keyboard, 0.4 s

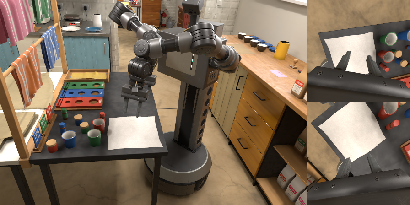R -32 571 981, -14 97 -18, -96 -9 25, 49. L -69 571 829, -13 97 -18, -97 -9 25, 49. Base. Camera 722, 3 52 85, 100 -5 0

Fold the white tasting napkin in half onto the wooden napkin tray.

R> a1 w1 B -2 0 1.1
